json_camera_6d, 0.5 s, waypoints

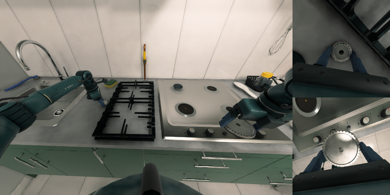R 334 101 351, 3 64 76, 99 10 -13, 97. L -296 36 665, 17 72 68, 46 55 -70, 53. Base. Head 2 38. Camera 451, 0 -79 -62
{"right": {"position": [0.334, 0.101, 0.351], "rotation": [0.163, -0.757, 0.632, 0.986, 0.104, -0.130], "gripper": 0.097}, "left": {"position": [-0.296, 0.036, 0.665], "rotation": [0.868, -0.436, 0.237, 0.465, 0.546, -0.697], "gripper": 0.053}, "base": [0.000, 0.000, 0.000], "head": [0.037, 0.664]}

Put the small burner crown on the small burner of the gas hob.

{"right": {"position": [0.335, 0.099, 0.360], "rotation": [0.154, -0.758, 0.634, 0.988, 0.098, -0.123], "gripper": 0.087}, "left": {"position": [-0.296, 0.028, 0.660], "rotation": [0.868, -0.435, 0.242, 0.467, 0.547, -0.695], "gripper": 0.042}, "base": [0.000, 0.000, 0.000], "head": [0.034, 0.664]}
